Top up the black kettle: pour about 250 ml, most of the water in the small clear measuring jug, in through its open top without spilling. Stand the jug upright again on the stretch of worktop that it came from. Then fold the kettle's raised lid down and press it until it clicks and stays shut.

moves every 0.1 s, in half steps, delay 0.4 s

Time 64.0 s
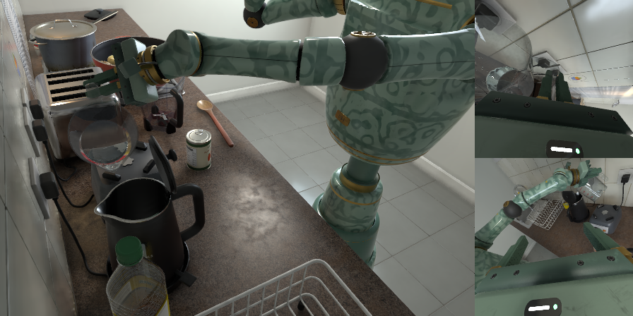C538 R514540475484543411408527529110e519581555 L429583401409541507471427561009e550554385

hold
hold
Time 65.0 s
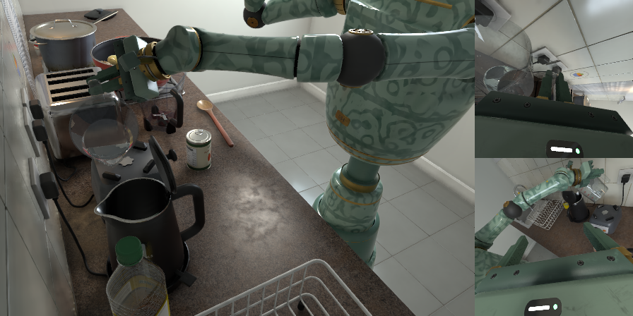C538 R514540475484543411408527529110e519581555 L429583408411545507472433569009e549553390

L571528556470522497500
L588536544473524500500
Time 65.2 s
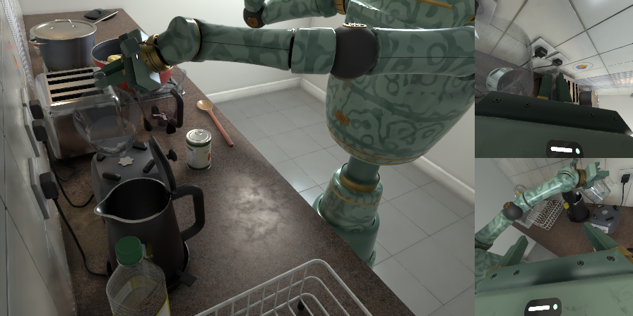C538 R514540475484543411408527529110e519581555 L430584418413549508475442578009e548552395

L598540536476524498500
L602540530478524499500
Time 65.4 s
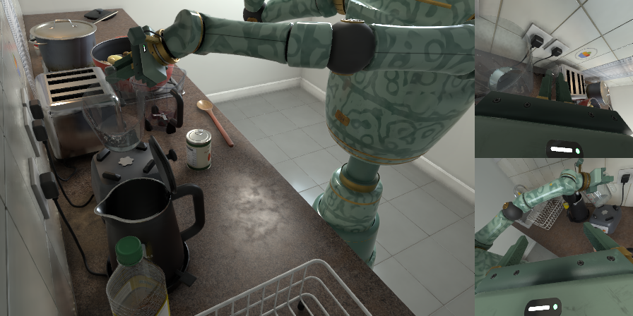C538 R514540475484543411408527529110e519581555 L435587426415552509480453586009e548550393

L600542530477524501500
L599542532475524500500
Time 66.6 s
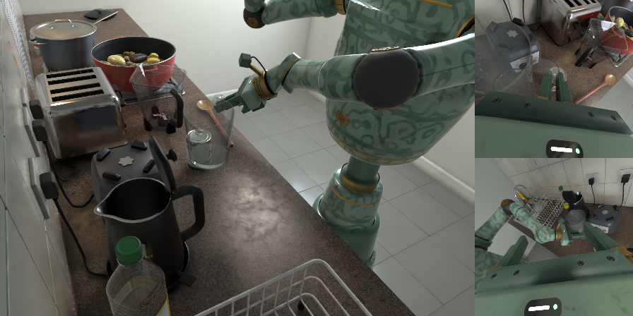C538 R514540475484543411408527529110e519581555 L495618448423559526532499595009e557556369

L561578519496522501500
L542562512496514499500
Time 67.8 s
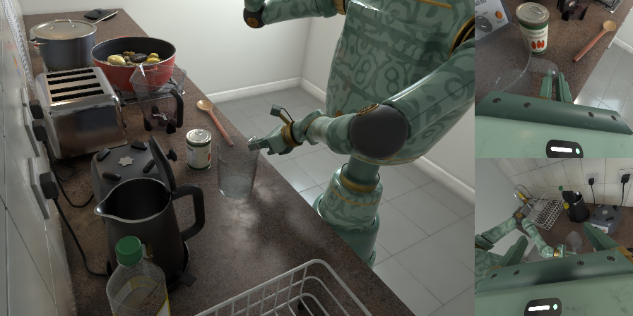C538 R514540475484543411408527529110e519581555 L517649454431560541554505584009e561578370

hold
hold
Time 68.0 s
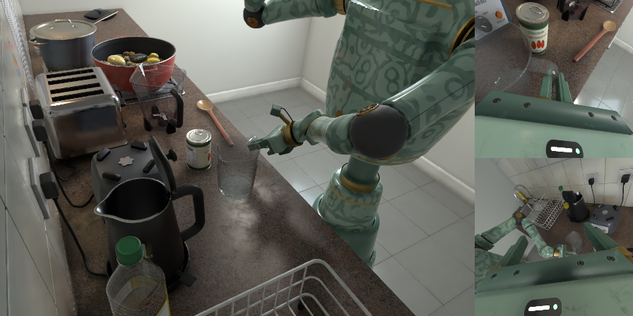C538 R514540475484543411408527529110e519581555 L517649454432560541554505584009e561578370

hold
L500500500500500502519
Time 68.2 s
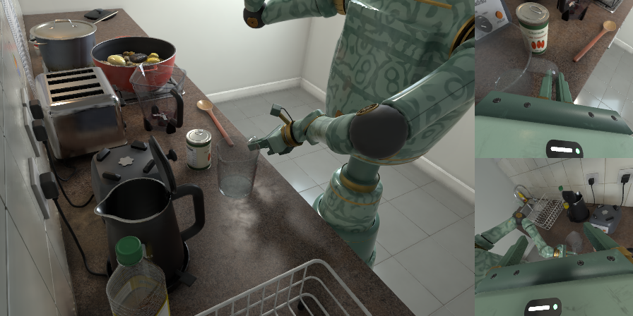C538 R514540475484543411408527529110e519581555 L517649454432560541554505584009e561578370

hold
hold
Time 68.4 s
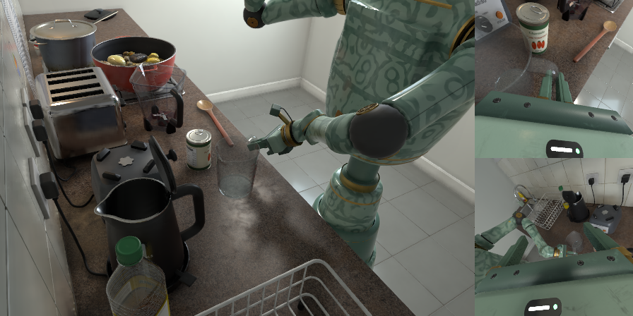C538 R514540475484543411408527529110e519581555 L517649454432560541554505584009e561578370

hold
hold
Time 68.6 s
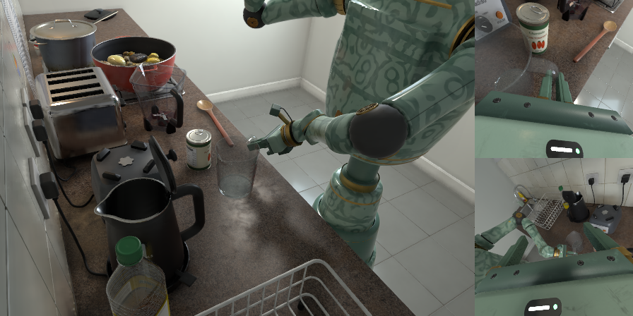C538 R514540475484543411408527529110e519581555 L516649454431560541554505584011e561578370

hold
L516486492
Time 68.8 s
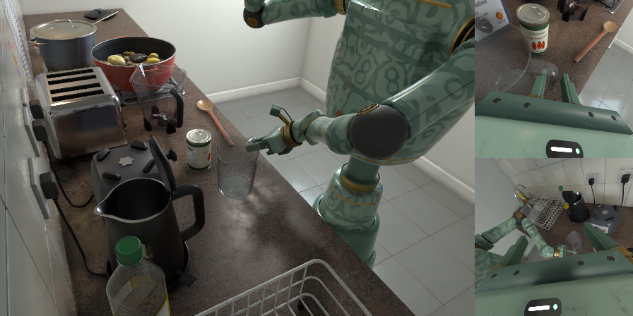C538 R514540475484543411408527529110e519581555 L516649454431560541554505584028e561578370

L531474483
L541462475
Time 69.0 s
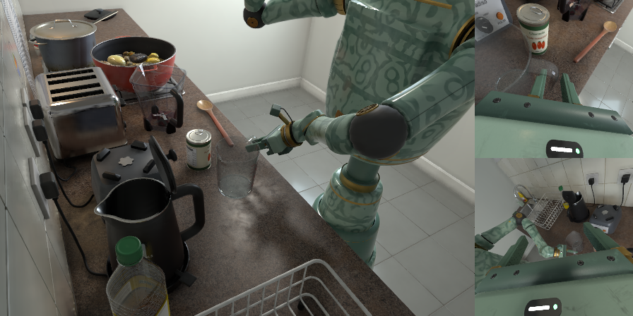C538 R514540475484543411408527529110e519581555 L516649454431560541554505584028e561578370

L543454475
L533432481
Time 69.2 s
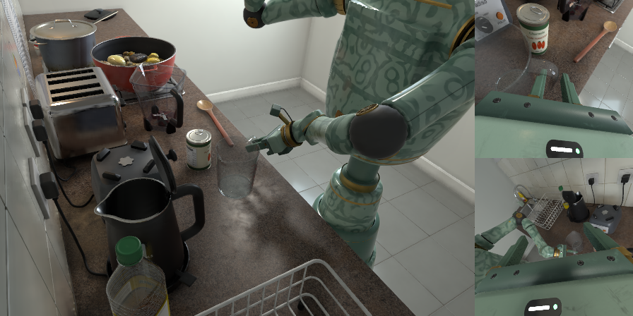C538 R514540475484543411408527529110e519581555 L518648454431560541554505584028e562578369

L518412486e500434475
L493406476500492498500
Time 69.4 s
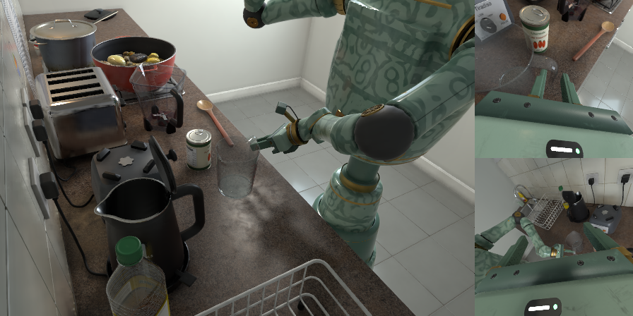C538 R514540475484543411408527529110e519581555 L522645451431560541554505584028e563576365

L472412461502482499503
L455434438502472499500
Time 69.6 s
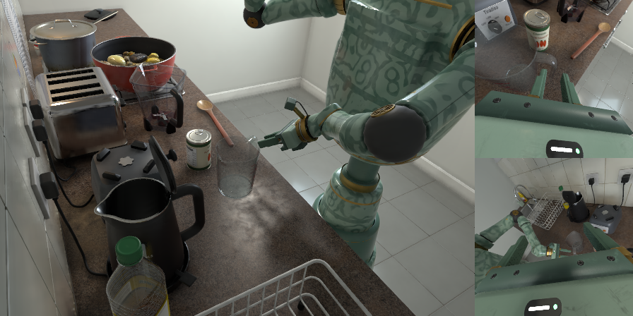C538 R514540475484543411408527529110e519581555 L526638449431560541554505584028e565572361

L444454423502466499500
L438464415502462499500
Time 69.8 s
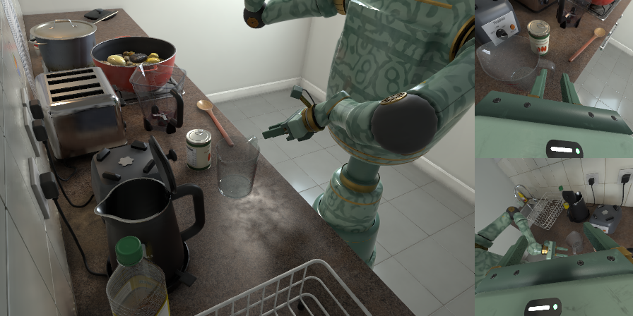C538 R514540475484543411408527529110e519581555 L526628446431560539552505585028e565563359

L440466416500462498503
L440464414500462498500
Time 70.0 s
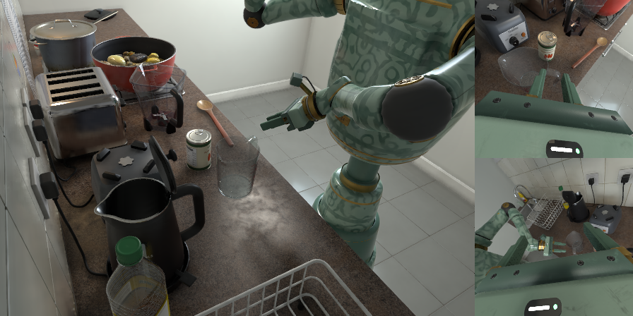C538 R514540475484543411408527529110e519581555 L521620440427561533544504590031e566557355

L440466414500462498500
L442466414502462499500
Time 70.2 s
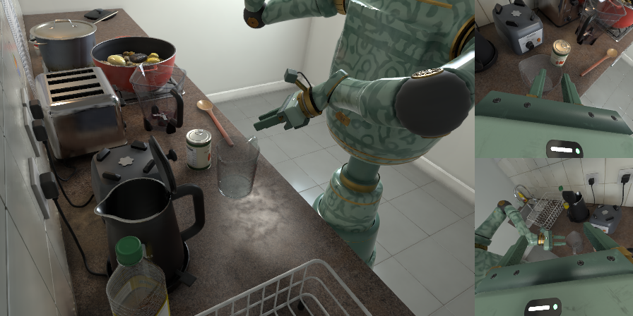C538 R514540475484543411408527529110e519581555 L514616431424561523531503595031e569554353

L443466412502462500504
L443466412502462499500e502472500
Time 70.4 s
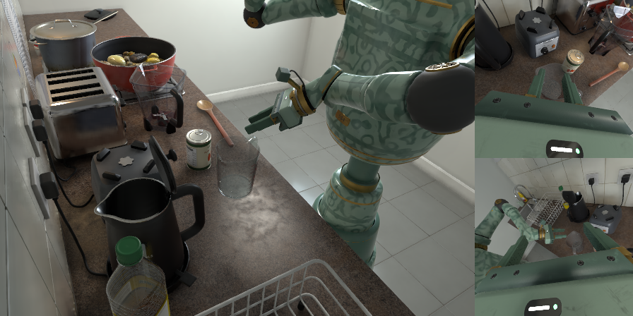C538 R514540475484543411408527529110e519581555 L508613421422562512517502599034e571550351

L444466415500462498500e499468506
L444466417500464498500
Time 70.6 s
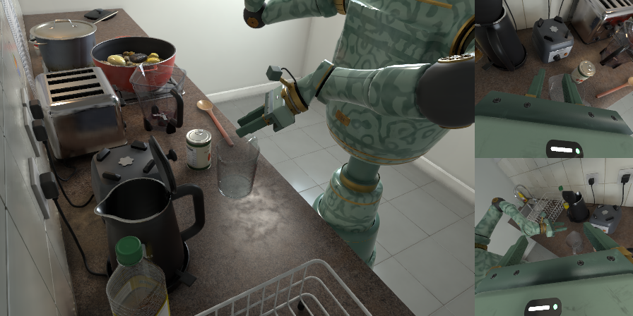C538 R514540475484543411408527529110e519581555 L501609412422562502503501600034e572548350

L445468419500464498503
L453470429502468499500
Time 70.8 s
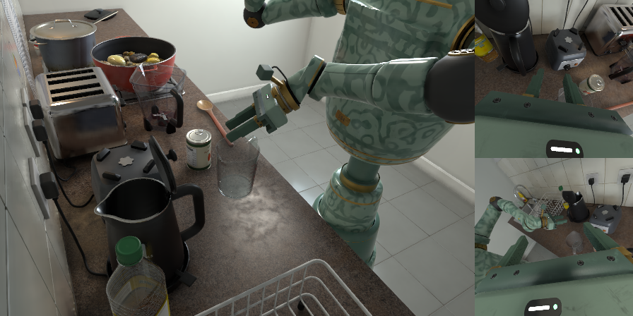C538 R514540475484543411408527529110e519581555 L495606403422563491489501599038e573545349

L465476440502474500500
L477482459500482500500
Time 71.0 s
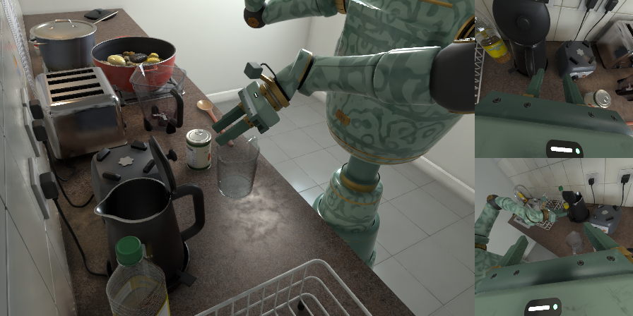C538 R514540475484543411408527529110e519581555 L489602393425563481475501597038e572542350

L485488476498488500500
L490492483500492500500
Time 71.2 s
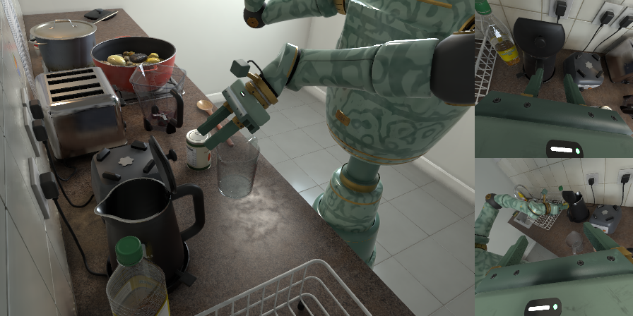C538 R514540475484543411408527529110e519581555 L483599385428564472464500593041e571540351

L491494486500494500500
L494496490500496500500
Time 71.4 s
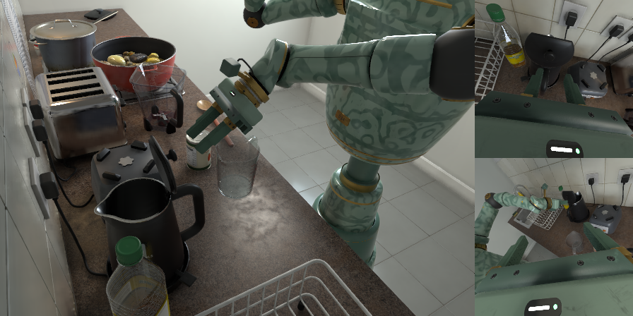C538 R514540475484543411408527529110e519581555 L480597380431564467457500590041e570540352

hold
L502498500
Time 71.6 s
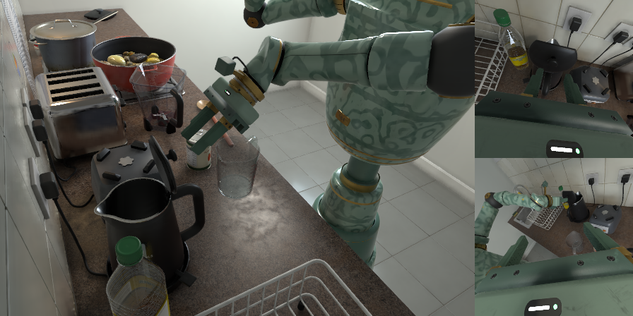C538 R514540475484543411408527529110e519581555 L479597379432564465454500589041e570539353

hold
hold
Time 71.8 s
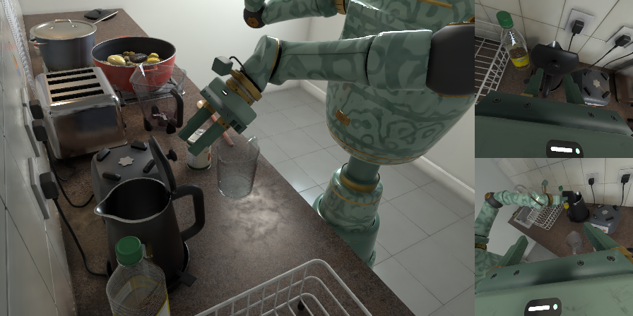C538 R514540475484543411408527529110e519581555 L478596377433564464452500588041e569539353

hold
L485502492
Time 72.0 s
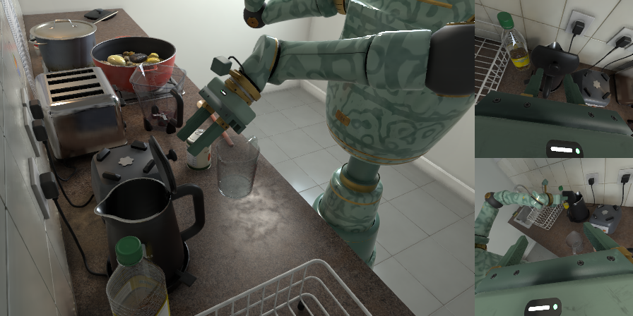C538 R514540475484543411408527529110e519581555 L478596377433564464452500588041e569539353

L469504482
L462504479
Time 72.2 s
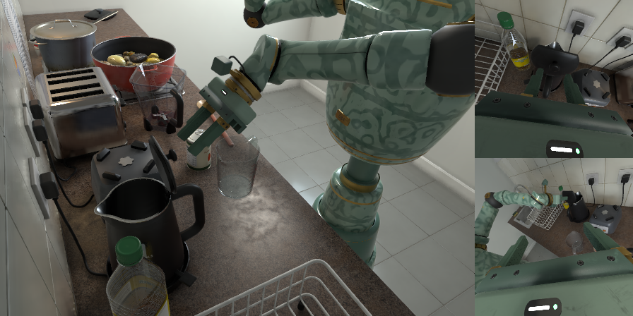C538 R514540475484543411408527529110e519581555 L478596377433564464452500588041e570539353

L462506479
L464506479
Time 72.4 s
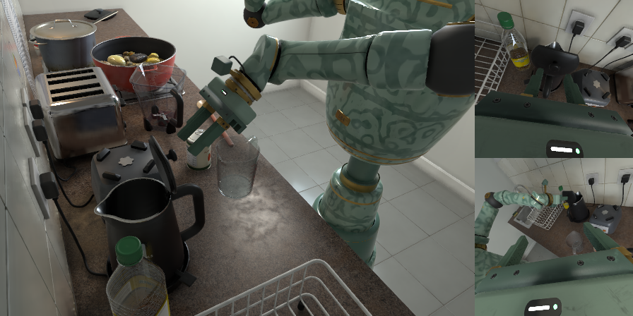C538 R514540475484543411408527529110e519581555 L477596377433564463452500588041e569540354

L464506479
L462510479
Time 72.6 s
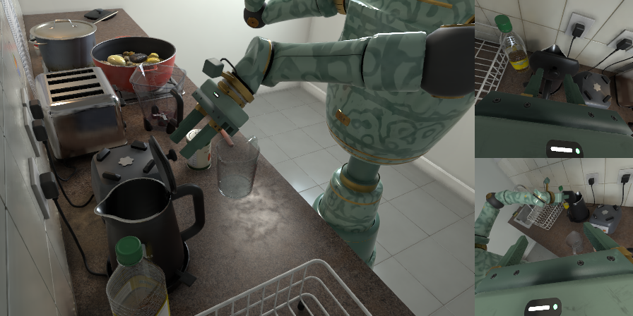C538 R514540475484543411408527529110e519581555 L473597374433564463452500588041e568541355

L460516478
L457528475
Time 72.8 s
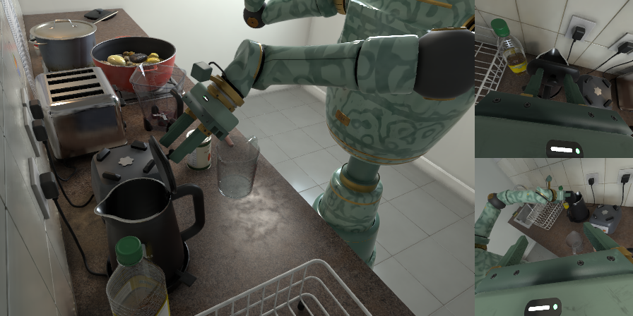C538 R514540475484543411408527529110e519581555 L469598372433565464452500588041e566542356

L455540475
L460550478
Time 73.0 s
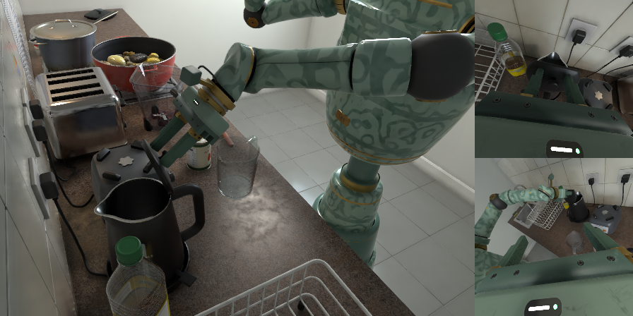C538 R514540475484543411408527529110e519581555 L464599370433565464452500588041e564544358

L467554482
L480546489
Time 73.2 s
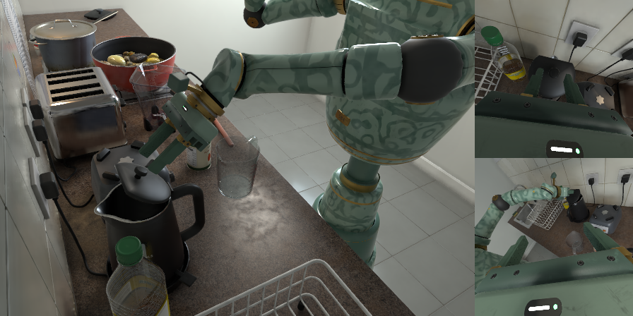C538 R514540475484543411408527529110e519581555 L460602367433565464452500588041e562547361

L489536493
L495526497
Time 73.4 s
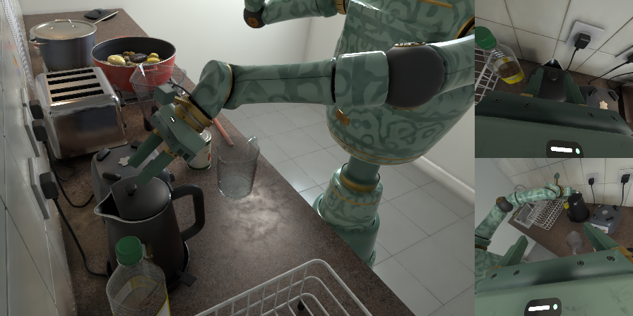C538 R514540475484543411408527529110e519581555 L455607364433565464452500588041e559552365

L497518497
L496520499
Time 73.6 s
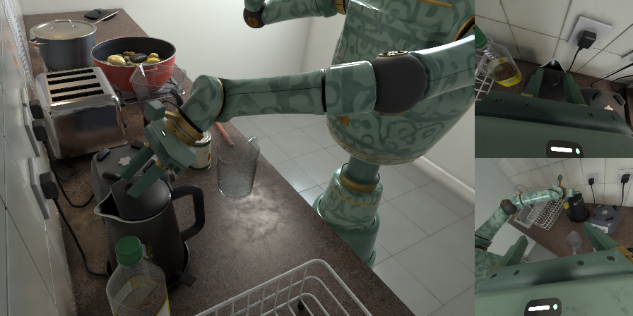C538 R514540475484543411408527529110e519581555 L452613363433565464452500588041e558556368

L494522499
L498522501
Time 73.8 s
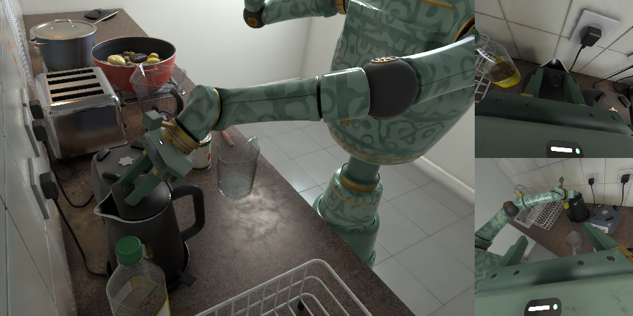C538 R514540475484543411408527529110e519581555 L452615363433564464452500588041e557558369

hold
hold
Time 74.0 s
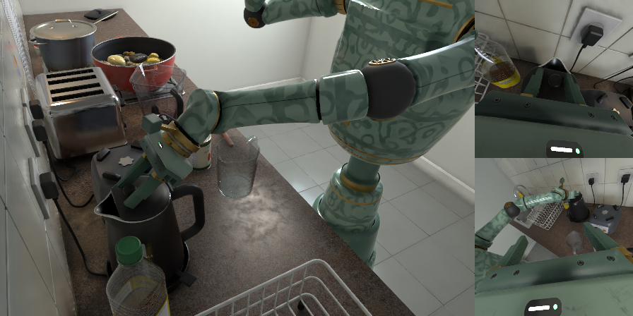C538 R514540475484543411408527529110e519581555 L451616362432564463452500588042e557559370

L503504505503500497503
L505480505503500497513e502476490
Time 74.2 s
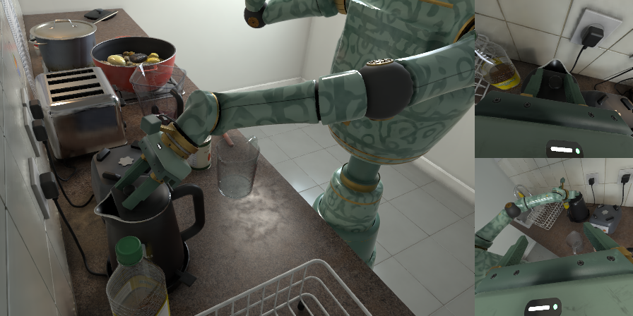C538 R515540476484543411408527529110e519581555 L451616362432563463452501588042e556560371

L511446507e509454478
L522418511502500500526
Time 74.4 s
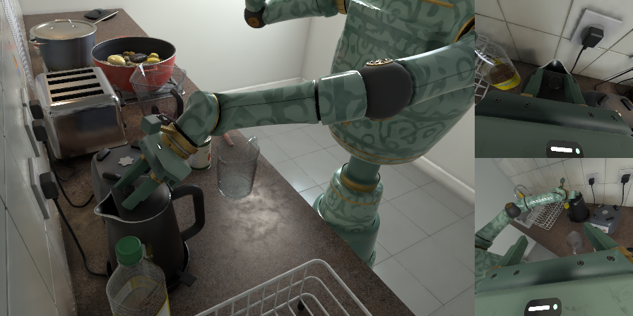C538 R514540475484543411408527529110e519581555 L451616362432563462452501588042e556560371

L544416523
L560424533502500499521
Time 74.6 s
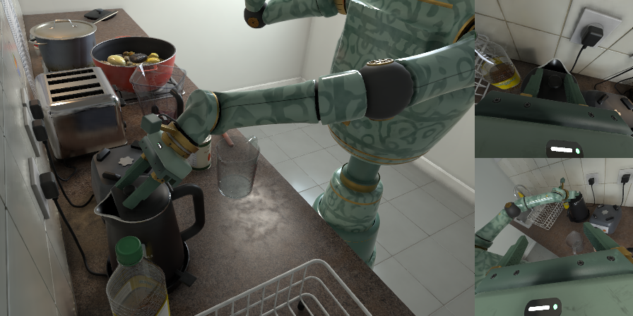C538 R514540475484543411408527529110e519581555 L451615362433564463452501588055e556558370

L562436533
L555446530500500500508
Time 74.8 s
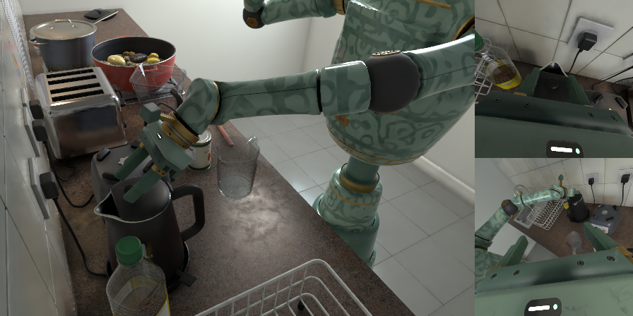C538 R514540475484543411408527529110e519581555 L453607363432564463452500588081e558552366

L543460525
L529474517
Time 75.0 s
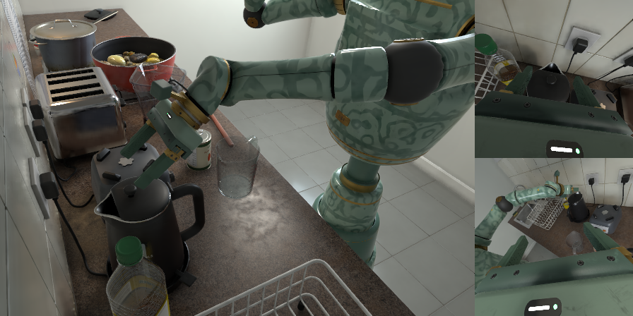C538 R514540475484543411408527529110e519581555 L459598367432564463452500588102e562545361

L515486508
hold
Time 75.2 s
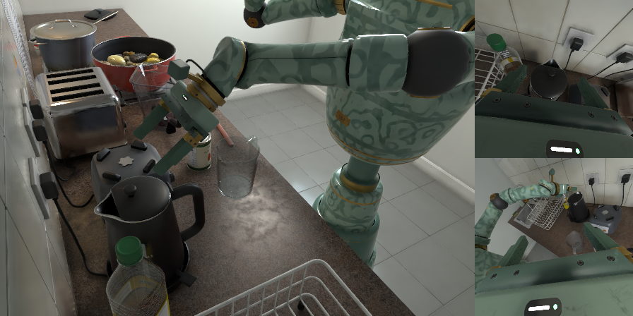C538 R514540475484543411408527529110e519581555 L465592370432564463452500588110e566541358

hold
hold
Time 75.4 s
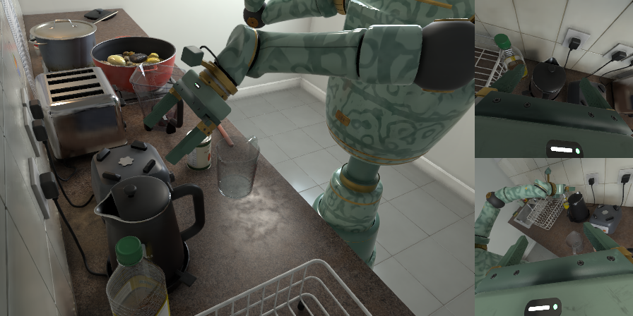C538 R514540475484543411408527529110e519581555 L468589372432564463452500588110e567539356

hold
hold
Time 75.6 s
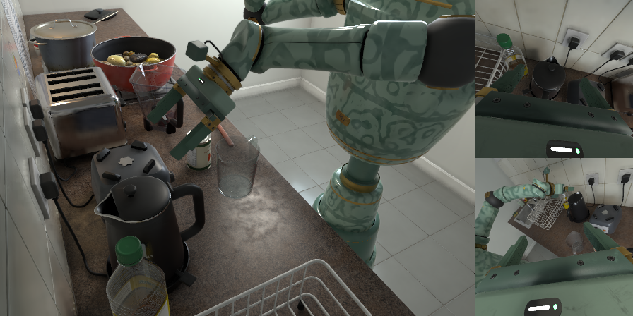C538 R514540475484543411408527529110e519581555 L469589372432564463452500588110e567538356

hold
hold
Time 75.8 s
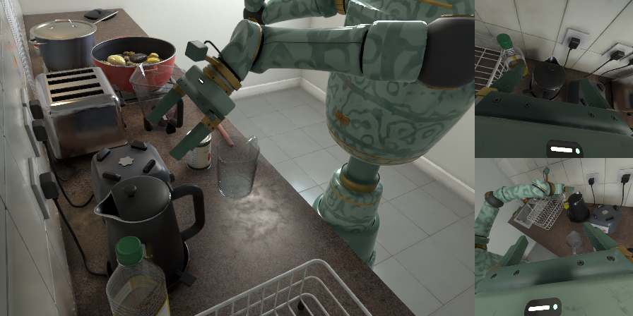C538 R514540475484543411408527529110e519581555 L469589372432564463452500588110e567538356

hold
hold
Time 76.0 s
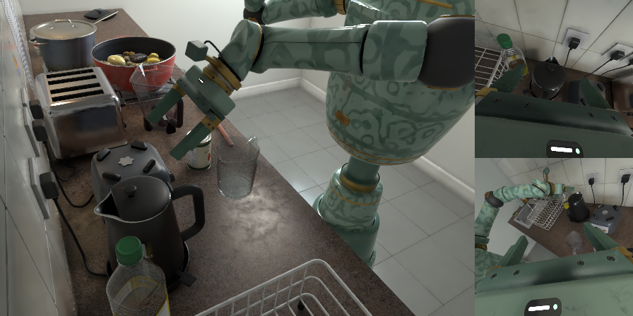C538 R514540475484543411408527529110e519581555 L469589372432564463452500588110e567538356

hold
hold
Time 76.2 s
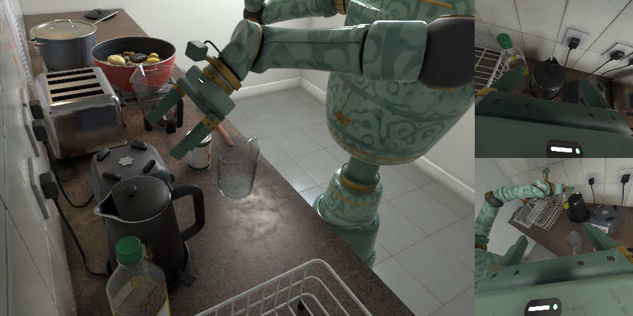C538 R514540475484543411408527529110e519581555 L469589372432564463452500588110e567538356

hold
hold
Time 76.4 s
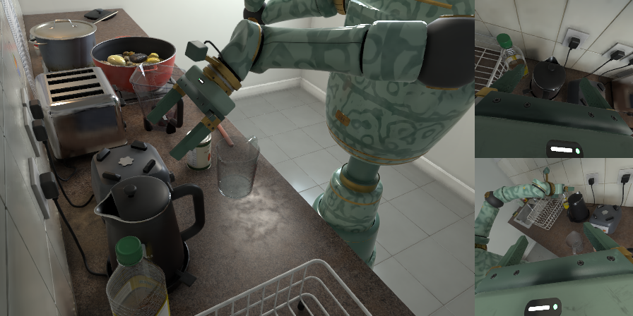C538 R514540475484543411408527529110e519581555 L469589372432564463452500588110e567538356

hold
hold
